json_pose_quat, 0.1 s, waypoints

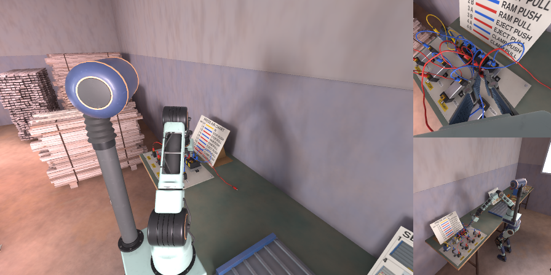R 392 617 153, 35 49 -80, 81 -58 0, 13. Base. Camera -76 -413 818, 46 78 -43, 86 -51 -2
{"arm": {"position": [0.392, 0.617, 0.153], "rotation": [0.145, -0.843, -0.435, -0.281], "gripper": 0.013}, "base": [0.000, 0.000, 0.000]}

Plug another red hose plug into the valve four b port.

{"arm": {"position": [0.395, 0.619, 0.135], "rotation": [0.160, -0.827, -0.450, -0.297], "gripper": 0.000}}
